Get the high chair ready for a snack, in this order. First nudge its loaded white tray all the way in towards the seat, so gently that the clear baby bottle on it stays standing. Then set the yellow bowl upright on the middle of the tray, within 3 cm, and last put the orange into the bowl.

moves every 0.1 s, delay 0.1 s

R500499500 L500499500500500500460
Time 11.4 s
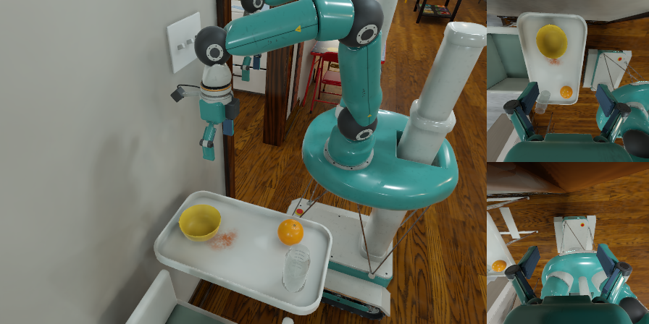C539 R508604499500600500536500593096e574542528 L487605394500600500536500593096e557538407

L501500500500499500460
L502503500500497500460
L505507500500493501460
L507511500499489501460
L508516501499486501460
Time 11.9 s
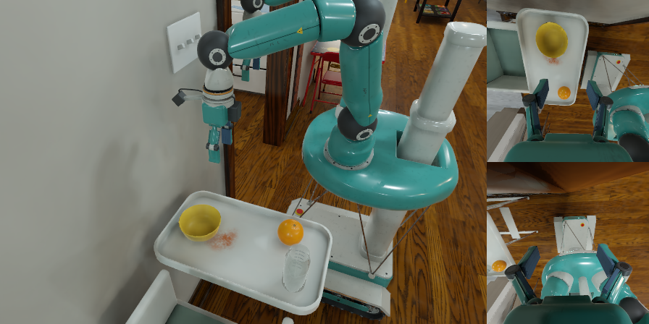C539 R508604499500600500536500593096e573542528 L489608394499600499527501596053e559538407

L509520501500483502460
L511521501500482502461
L511521501499481502500
L511521501499481502500
L511521501499481502500
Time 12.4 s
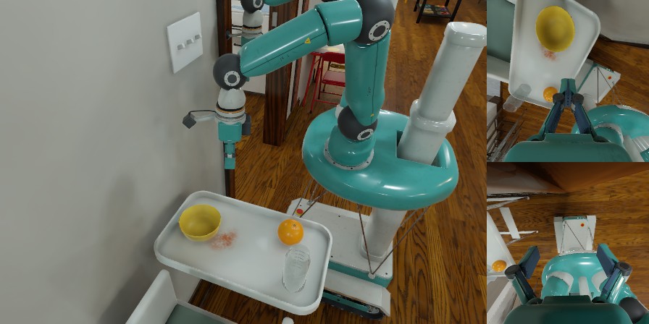C539 R508604499500600500536500593096e573542528 L493619395496600498497502600000e562537407

L511521501499481501500
L511521501499482501500
L510521501499482502500
L510521500499481502500
L511521501500481502500
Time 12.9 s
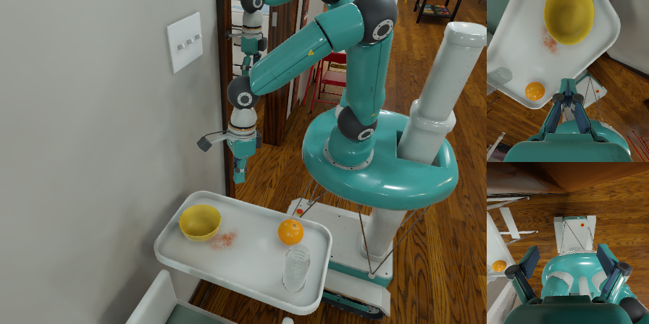C539 R508604499500600500536500593096e573542528 L499633395495600494458503591000e563536407

L511522501500481502500
L511522501499481502500
L511521501499482501500
L511521501499482501500
L511521501499481502500
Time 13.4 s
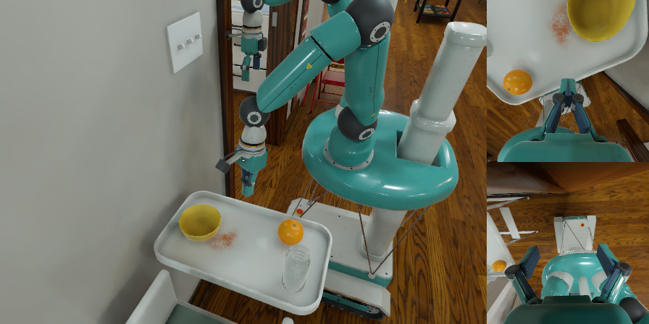C539 R508604499500600500536500593096e573542528 L505645396494599491430503571000e561538406

L511521501499481502500
L510521500499481502500
L510520500500482502500
L509517501500485502500
L507512501499489501500
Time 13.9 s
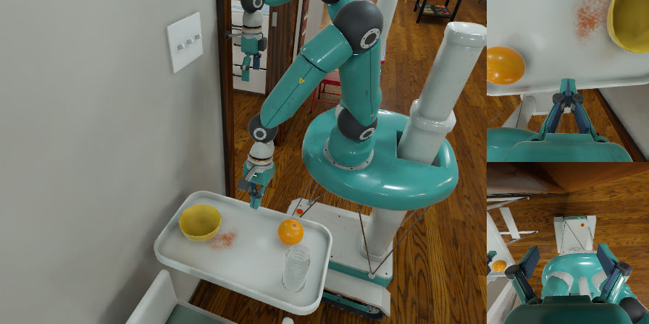C539 R508604499500600500536500593096e573542528 L511657396494599488410500544000e556540404

L504507501499492500500
L502503500500495500500
hold
hold
hold
hold
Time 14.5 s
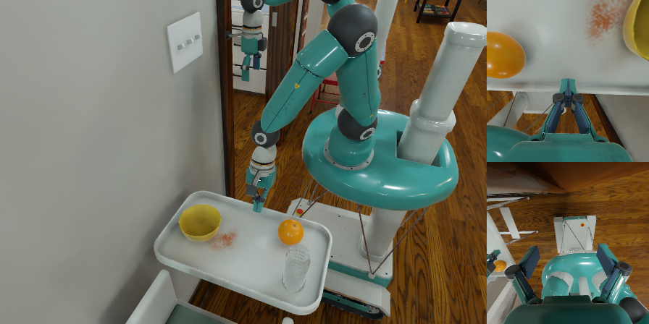C539 R508604499500600500536500593096e573542528 L512659396495599487407500537000e554541403

hold
L500498499
hold
L501498500
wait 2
L499503498
L499508496
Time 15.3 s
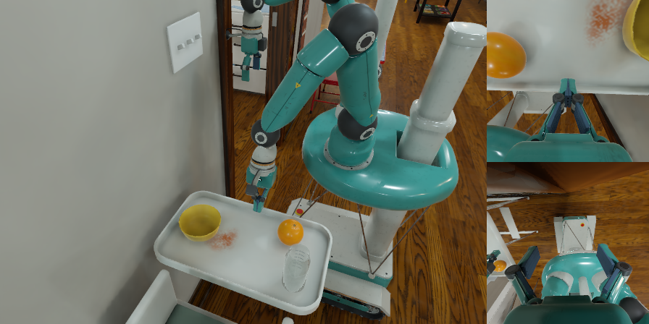C539 R508604499500600500536500593096e573542528 L512659396495599487407500537000e554541403

L498514495
L497517494
L498515496
L500510498
L500507500
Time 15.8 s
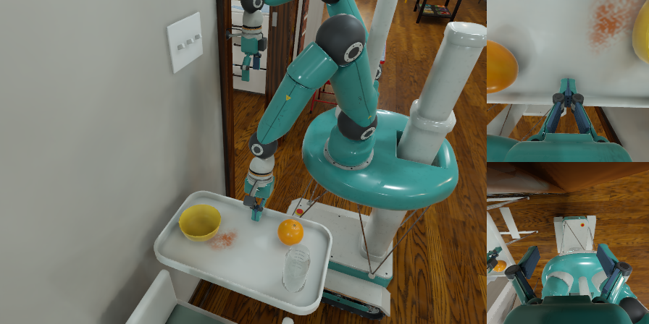C539 R508604499500600500536500593096e573542528 L511667394495599487407500537000e547546400

L500508499
L500509498
L499509496
L498509493
L496509489
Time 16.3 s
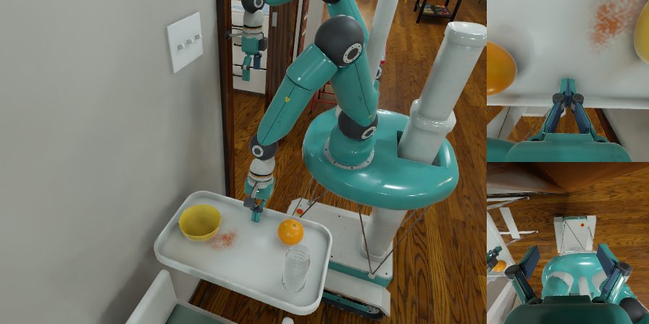C539 R508604499500600500536500593096e573542528 L511667394495599488407500537000e547546400

L494509484
L494509482
R499499498 L494509482
L494509482
L494509483
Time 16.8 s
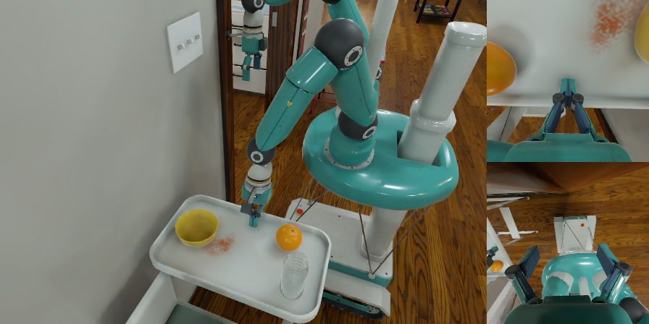C539 R508604499500600500536500593096e574542528 L508667388495599488407500537000e547547398

L494509483
L494509482
L494509482
L494509483
L494509484
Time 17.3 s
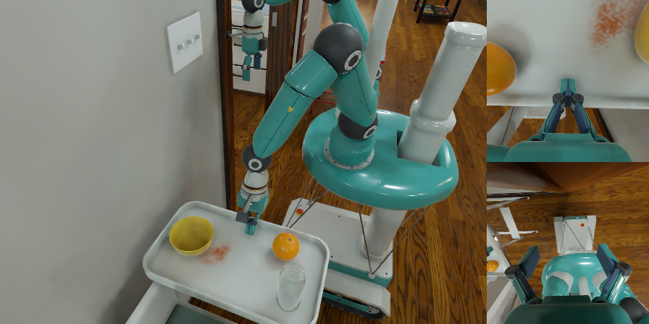C539 R508604499500600500536500593096e574542528 L506667381495599488407500537000e546549396

L495509486
L496509489
L497509490
L497509491
L497509491
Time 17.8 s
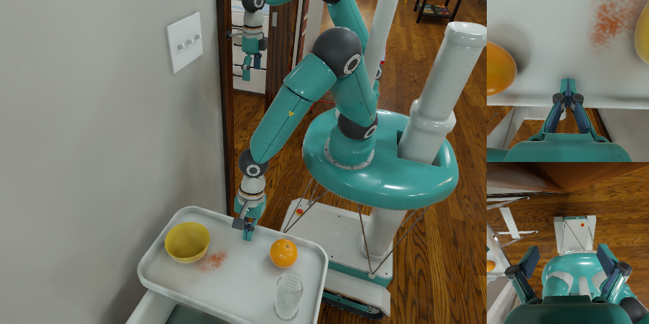C539 R508604499500600500536500593096e574542528 L504667377495599488407500537000e546550395

L497509491
L497509492
L497509491
hold
hold
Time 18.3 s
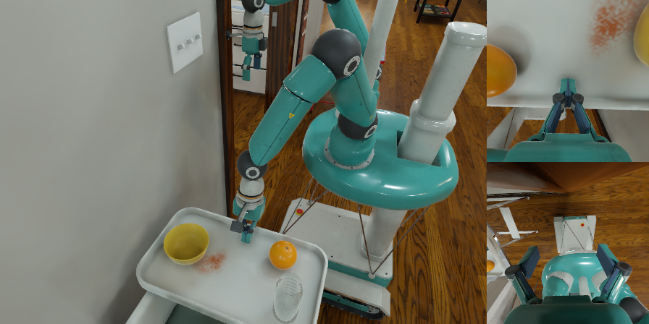C539 R508604499500600500536500593096e574542528 L503667375495599488407500537000e545551394

hold
L499504496
L499498497498501500530
L497488500498502500500
L494476504499503500500
L485468507498507499500
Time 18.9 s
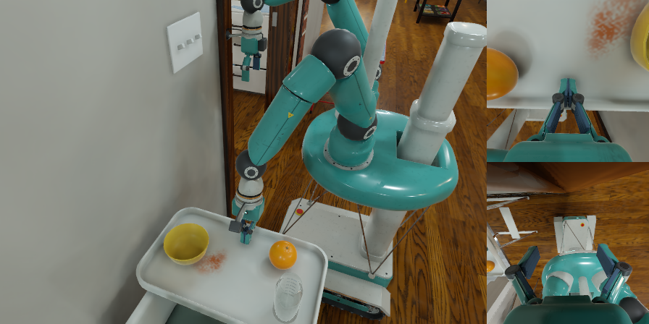C539 R508604498500600500536500593096e574542528 L502664375495599487408501539007e548548396

L476467508498510498500
L474476507497513497500
R500499500 L475486505497515497500
L476493504497516497500
L475496503497517497500
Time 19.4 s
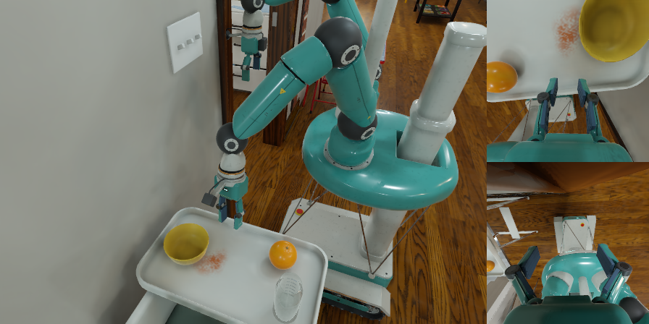C539 R508604499500600500536500593096e574542528 L490651379496598483419507558036e545547400

L474498503496517497500
L474499503496517497500
L474499503497517497500
L473499502497517497500
L473499502496517497500
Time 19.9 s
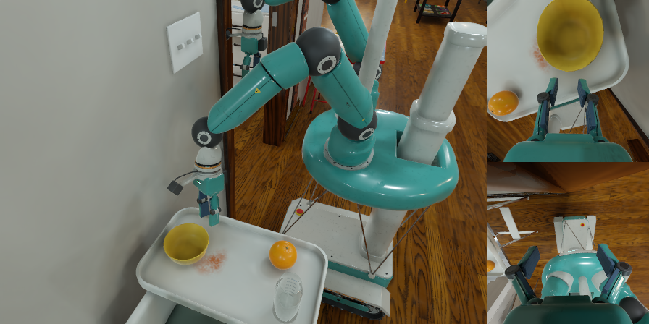C539 R508604499500600500536500593096e574542528 L476651380496597478442516580036e535553402

L474499503496516497500
L477498503497514498500
L482499502498512498500
L488499501498508499500
L493499500499505499500
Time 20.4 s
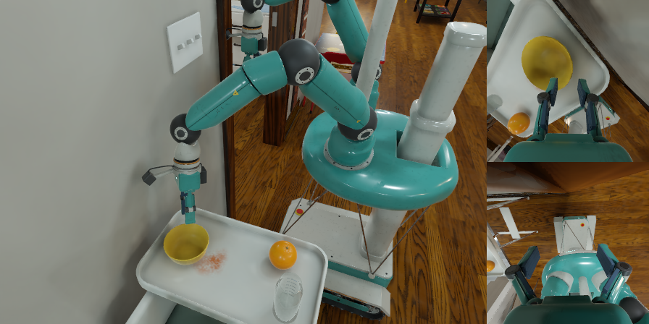C539 R508604499500600500536500593096e574542528 L463651382495596474466523591036e528558404

L497499500
L499499500
hold
hold
L500503498
L500509497
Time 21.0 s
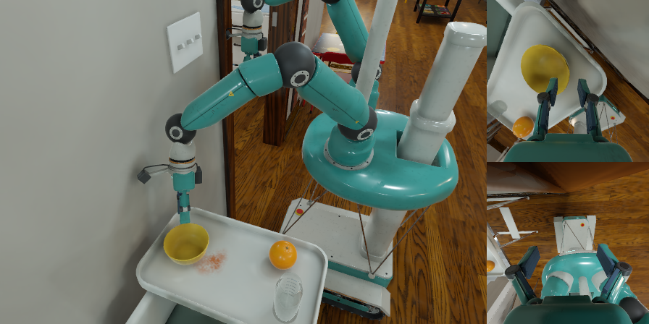C539 R508604499500600500536500593096e574542528 L462651382495596473469524592036e527559404

L500516495
L500519494
L499517495
L499511496500500501464
L500505498
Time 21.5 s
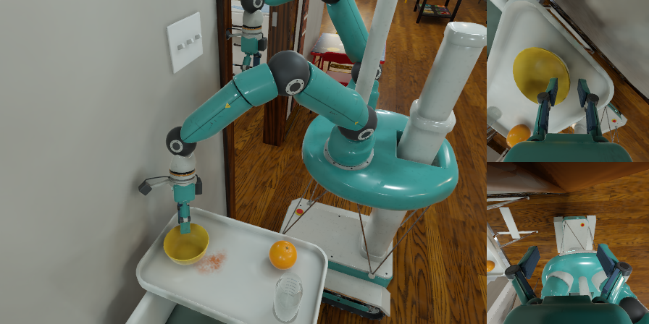C539 R508604499500600500536500593096e574542528 L461660379495596473469524592036e524564402

L501501499
hold
hold
L500499500
hold
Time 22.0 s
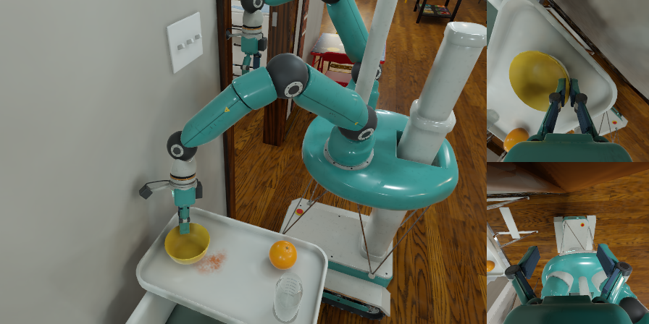C539 R508604499500600500536500593096e574542528 L461661379494596473469524592006e524564402

hold
hold
L502493499
L505486498
L517481494
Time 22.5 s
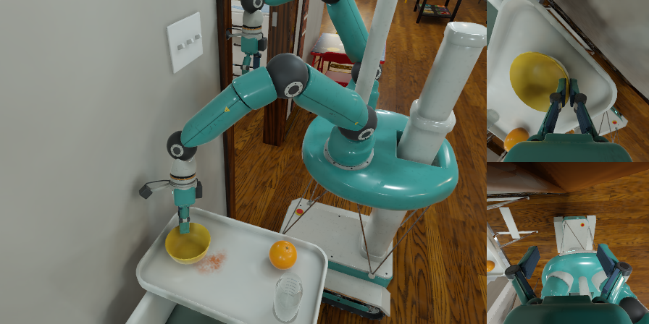C539 R508604499500600500536500593096e574542528 L462659379494596473469524592005e525562402

L530481489
L541487484
L548495481500500499500
L546501482
L540504485
